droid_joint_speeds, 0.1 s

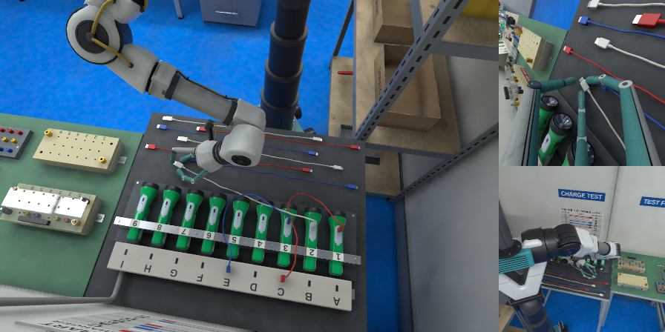R joints 21 57 -68 107 44 -111 1, 247 -481 817, -44 -57 -69, 42 55 -72, 24, tips 0 -19 200, 16 6 199, -16 9 199. Torso joints 518. Base. Camera 668 -429 1594, -39 17 -91, 40 92 0

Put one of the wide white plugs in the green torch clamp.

[-0.01, 0.00, 0.00, -0.01, 0.00, 0.01, 0.00, 0.86, 0.000, 0.000, 0.000, 0.000, 0.000, 0.000, 0.000, 0.000, 0.000, 0.000, 0.000, 0.000, 0.00]
